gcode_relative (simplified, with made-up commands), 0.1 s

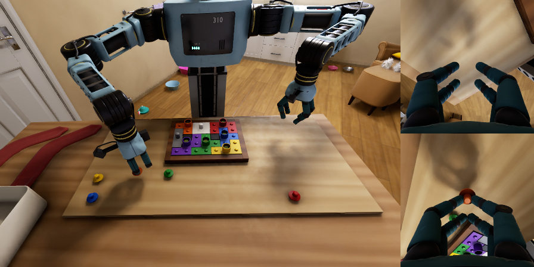R 526 -225 70, -2 4 -100, -85 -53 0, 10, tips 19 -12 130, 19 14 130, -19 8 129, -19 -8 129. L 356 293 118, -3 3 -100, -68 -73 0, 28, tips 19 22 131, 19 -22 131, -19 -22 131, -19 22 131. Base. Camera 881 -23 522, -74 -3 -67, 0 100 -4

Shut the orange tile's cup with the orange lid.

T1 G91 G1 X0.0 Y0.0 Z0.0 A0.0 B0.0 C0.0 S0.0
